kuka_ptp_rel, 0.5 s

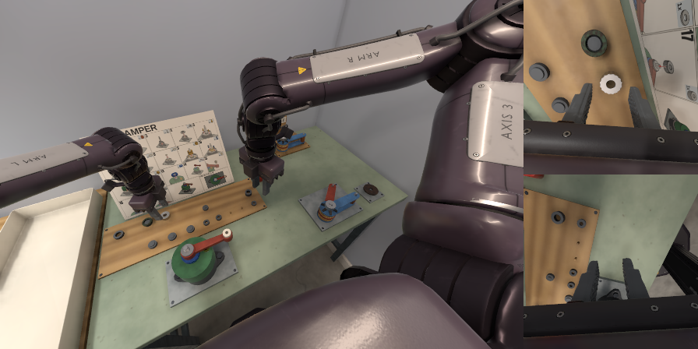R joints 136 41 -122 120 -73 29 53, 414 -172 186, 0 0 -100, -94 -35 0, 29. L joints 104 19 -121 73 -69 20 30, 576 135 45, -1 0 -100, 91 -41 -1, 45. Torso joints 728. Base. Camera 129 -36 571, 62 -30 -73, -44 -90 0

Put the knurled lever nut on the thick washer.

R: PTP_REL {A1 -1.58, A2 1.89, A3 1.08, A4 0.56, A5 2.13, A6 0.79, A7 0.74}
R: GRIP(44.4)
L: PTP_REL {A1 -0.76, A2 -0.09, A3 -0.11, A4 -0.30, A5 0.68, A6 -0.57, A7 0.04}
